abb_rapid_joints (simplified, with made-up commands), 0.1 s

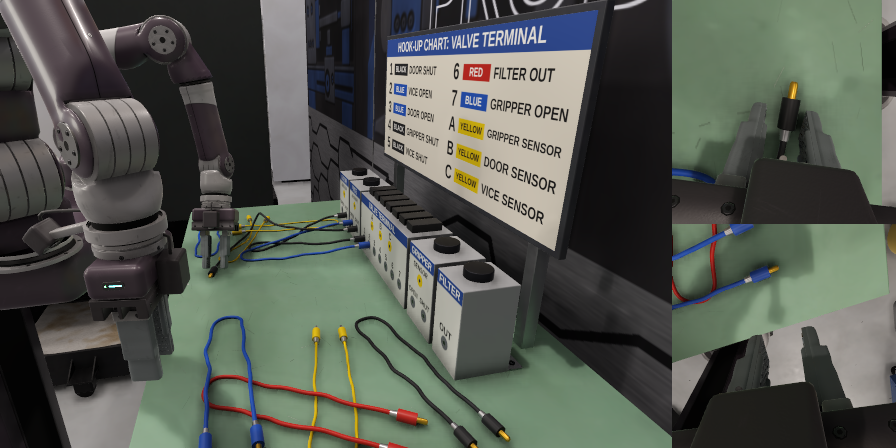R joints 52 6 22 117 0 35 -42, 249 -432 164, 0 0 -100, -18 -98 0, 30. L joints -4 9 59 104 62 26 -162, 294 86 24, -11 -39 -92, -97 26 0, 30. Torso joints 735. Base. Camera 345 -841 448, 23 91 -35, 97 -25 -1
T_ROB_R: MoveAbsJ [52.2,6.0,22.0,116.8,0.2,35.0,-42.2], v10, fine, tool0;
T_ROB_R: g_MoveTo 29.9;
T_ROB_L: MoveAbsJ [-3.5,8.9,59.0,103.9,61.7,26.5,-161.6], v10, fine, tool0;
T_ROB_L: g_MoveTo 29.7;
Set_torso [734.5];
Set_base [0.0,0.0,0.0];

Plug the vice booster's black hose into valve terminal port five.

T_ROB_R: MoveAbsJ [52.2,7.0,19.9,117.9,0.2,35.0,-42.2], v100, fine, tool0;
T_ROB_L: MoveAbsJ [-3.3,7.8,63.9,99.7,61.3,27.0,-161.3], v200, fine, tool0;
Set_torso [733.2];
